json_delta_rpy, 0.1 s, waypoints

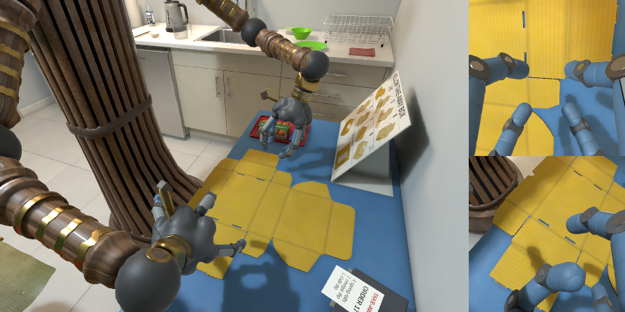R 561 -408 907, -23 76 -61, 94 2 -34, 195, tips 0 -118 177, 45 0 179, 0 111 178, 26 0 113. L 644 -21 886, -27 -24 -93, -67 74 0, 65, tips 0 42 179, 42 0 179, 0 -42 179, -42 0 179. Base. Camera 802 -721 1408, -33 71 -62, 92 39 -3

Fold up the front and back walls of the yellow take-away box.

{"right": {"position": {"x": -2.9, "y": -1.1, "z": -44.4}, "rotation": {"roll": -0.2, "pitch": 0.1, "yaw": 0.1}, "thumb": {"thumb_x": 0.0, "thumb_y": -0.3, "thumb_z": 0.2}, "index": {"index_x": 0.8, "index_y": 0.0, "index_z": -0.1}, "middle": {"middle_x": 0.0, "middle_y": 0.1, "middle_z": -0.1}, "ring": {"ring_x": 0.1, "ring_y": 0.0, "ring_z": -0.3}}, "left": {"position": {"x": -4.4, "y": -1.6, "z": -44.6}, "rotation": {"roll": -0.1, "pitch": 0.1, "yaw": 0.0}, "thumb": {"thumb_x": 0.0, "thumb_y": 1.0, "thumb_z": 0.4}, "index": {"index_x": -0.5, "index_y": 0.0, "index_z": -0.1}, "middle": {"middle_x": 0.0, "middle_y": 0.6, "middle_z": -0.1}, "ring": {"ring_x": 0.1, "ring_y": 0.0, "ring_z": -0.1}}}
